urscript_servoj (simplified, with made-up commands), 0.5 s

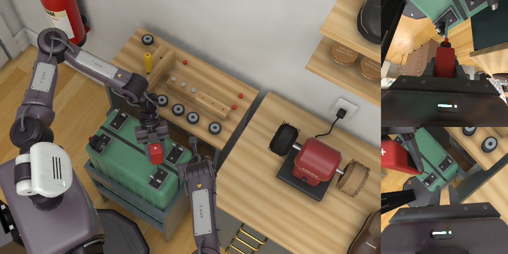R joints 115 31 -117 106 -45 21 -88, 476 -8 974, 1 43 -90, 98 -18 -7, 20. L joints 100 58 -109 116 -48 30 49, 401 81 954, -18 -64 -75, 96 -28 1, 42. Torso joints 710. Base. Camera 188 -439 2448, 23 34 -91, 87 -49 3
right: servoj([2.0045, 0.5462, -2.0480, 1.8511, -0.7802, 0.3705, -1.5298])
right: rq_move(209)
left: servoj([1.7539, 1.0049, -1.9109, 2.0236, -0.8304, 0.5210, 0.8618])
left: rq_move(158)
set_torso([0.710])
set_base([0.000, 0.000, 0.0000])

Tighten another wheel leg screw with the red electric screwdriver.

left: servoj([1.7433, 0.9659, -1.9042, 1.9995, -0.8259, 0.5133, 0.8776])
left: rq_move(181)
set_base([0.000, 0.000, -0.0003])
